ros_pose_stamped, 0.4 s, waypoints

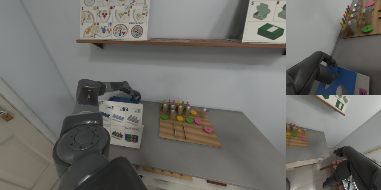R 351 -234 587, 0 0 -100, 100 0 0, 96, tips 15 -12 123, 21 106 124, 4 106 125, -13 107 122, -28 104 102. L 444 643 95, 1 0 -100, -100 8 -1, 16, tips 14 -31 124, 24 -62 125, 6 -62 126, -10 -43 56, -22 -42 51. Base. Head 50 35. Camera 47 70 665, 52 63 -58, 77 -64 0
right_pose: {position: {x: 0.3513, y: -0.2335, z: 0.5873}, orientation: {x: -0.707, y: -0.707, z: 0.000, w: 0.003}}
right_gripper: {position: 0.0960}
right_thumb: {thumb_x: 0.0150, thumb_y: -0.0121, thumb_z: 0.1231}
right_index: {index_x: 0.0211, index_y: 0.1057, index_z: 0.1242}
right_middle: {middle_x: 0.0040, middle_y: 0.1063, middle_z: 0.1253}
right_ring: {ring_x: -0.0125, ring_y: 0.1067, ring_z: 0.1216}
right_little: {little_x: -0.0281, little_y: 0.1044, little_z: 0.1022}
left_pose: {position: {x: 0.4444, y: 0.6426, z: 0.0947}, orientation: {x: -0.679, y: 0.734, z: -0.001, w: 0.003}}
left_gripper: {position: 0.0161}
left_thumb: {thumb_x: 0.0144, thumb_y: -0.0308, thumb_z: 0.1241}
left_index: {index_x: 0.0244, index_y: -0.0616, index_z: 0.1254}
left_middle: {middle_x: 0.0060, middle_y: -0.0623, middle_z: 0.1255}
left_ring: {ring_x: -0.0100, ring_y: -0.0432, ring_z: 0.0557}
left_little: {little_x: -0.0219, little_y: -0.0415, little_z: 0.0508}
base: {forward: 0.0000, left: 0.0000, turn_left: 0.000}
head: {pan: 0.880, tilt: 0.619}

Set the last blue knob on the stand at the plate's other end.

right_pose: {position: {x: 0.3519, y: -0.2339, z: 0.5871}, orientation: {x: -0.707, y: -0.707, z: 0.001, w: 0.001}}
left_pose: {position: {x: 0.4439, y: 0.6423, z: 0.0938}, orientation: {x: -0.676, y: 0.737, z: 0.000, w: -0.002}}
left_gripper: {position: 0.0264}
left_thumb: {thumb_x: 0.0144, thumb_y: -0.0263, thumb_z: 0.1241}
left_index: {index_x: 0.0244, index_y: -0.0676, index_z: 0.1254}
left_middle: {middle_x: 0.0060, middle_y: -0.0688, middle_z: 0.1254}
left_ring: {ring_x: -0.0100, ring_y: -0.0417, ring_z: 0.0587}
left_little: {little_x: -0.0219, little_y: -0.0405, little_z: 0.0533}
base: {forward: -0.0004, left: 0.0002, turn_left: 0.001}
